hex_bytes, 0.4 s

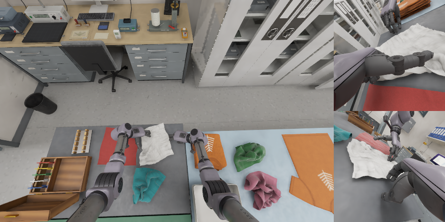R 57 954 191, -27 96 1, -90 -26 34, 43, tips 15 18 125, 23 76 125, 5 76 125, -11 40 66, -27 38 60. L -182 961 212, 5 99 -9, -90 0 -43, 74, tips 108 -14 78, 26 -102 125, 5 -104 125, -10 -31 73, -27 -38 59. Base. Camera 1777, 0 91 41, 100 0 0

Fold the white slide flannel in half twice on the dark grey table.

7FB7F67FB8008008008DC8008008008008008008008008008008008008008008007EE81C7F98008008003B3800800800800800800800800800800800800800800800800800800
